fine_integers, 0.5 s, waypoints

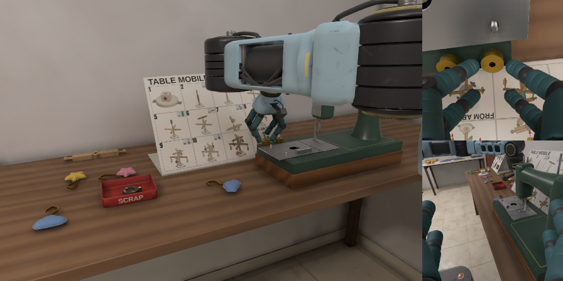R 369 -337 265, 19 98 -7, 98 -20 -9, 112, tips 19 -66 131, 19 66 131, -19 66 131, -19 -66 131. L 611 88 97, 26 -2 -97, 7 100 0, 26, tips 18 21 131, 19 -21 131, -19 -21 131, -19 21 131. Camera -162 516 370, 90 -31 -31, -33 -94 -2
36873,-33685,26510,-14405,-10846,-12496,11170,1858,-6584,13116,1857,6569,13122,-1857,6569,13122,-1857,-6569,13122,61080,8828,9700,986,28779,-102,2562,1825,2065,13112,1857,-2117,13114,-1857,-2149,13108,-1857,2124,13121

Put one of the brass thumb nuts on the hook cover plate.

36861,-33696,26513,-14405,-10860,-12502,11170,1858,-6583,13116,1857,6567,13123,-1857,6567,13123,-1857,-6567,13123,61021,8860,9161,994,28771,-98,331,1824,924,12736,1857,-499,12539,-1857,-538,12551,-1857,463,12564
